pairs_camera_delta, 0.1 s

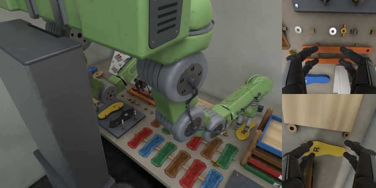R 510 135 926, 15 68 72, 49 -68 54, 80, tips 18 -48 147, 18 48 147, -18 48 147, -18 -48 146. L 27 -7 1114, 2 81 58, -74 -38 55, 55, tips 19 35 146, 18 -35 146, -18 -36 146, -18 36 146. Base. Camera 709, -1 -81 -59

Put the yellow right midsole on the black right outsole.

R: position x=+10 y=-8 z=+10 rotation rx=-3.3 ry=-18.9 rz=-11.3 grip=+1 index index_x=+0 index_y=+0 index_z=+0 middle middle_x=+0 middle_y=+0 middle_z=+0 ring ring_x=+0 ring_y=+0 ring_z=+0 | L: position x=+0 y=+0 z=+0 grip=+1 thumb thumb_x=+0 thumb_y=+0 thumb_z=+0 index index_x=+0 index_y=+0 index_z=+0 middle middle_x=+0 middle_y=-1 middle_z=+0 ring ring_x=+0 ring_y=+1 ring_z=+0 | base forward=+0 left=+0 turn_left=+0.0
